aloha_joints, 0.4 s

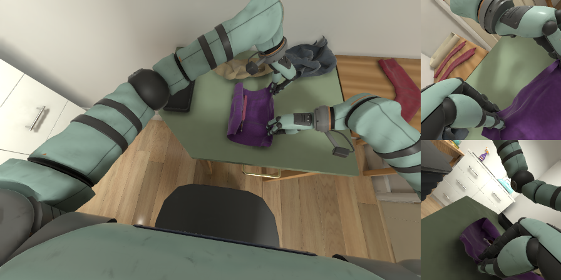R joints 28 62 -19 128 118 -66 -25, 396 -141 793, 2 33 -94, 7 94 33, 0, tips 11 32 106, 17 40 105, 3 39 106. L joints 86 12 -46 70 104 -91 -4, 528 -141 828, 0 3 -100, 9 100 3, 0, tips 14 -35 106, 19 -45 106, 3 -39 105. Torso joints 128. Base. Camera 207 7 1203, 33 8 -94, 13 -99 -4
[1.507, 0.213, -0.798, 1.225, 1.815, -1.594, -0.063, 0.00, 0.014, -0.035, 0.106, 0.019, -0.045, 0.106, 0.003, -0.039, 0.105, 0.496, 1.090, -0.326, 2.230, 2.053, -1.156, -0.428, 0.00, 0.011, 0.032, 0.106, 0.017, 0.040, 0.105, 0.003, 0.039, 0.106, 0.128, 0.000, 0.000, 0.000]

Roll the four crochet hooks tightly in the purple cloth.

[1.467, 0.295, -0.764, 1.336, 1.854, -1.602, -0.046, 0.00, 0.014, -0.053, 0.100, 0.017, -0.034, 0.103, 0.004, -0.036, 0.103, 0.678, 1.124, -0.404, 2.289, 2.014, -1.184, -0.212, 0.00, 0.014, 0.049, 0.100, 0.016, 0.033, 0.101, 0.004, 0.034, 0.103, 0.128, 0.000, 0.000, 0.000]
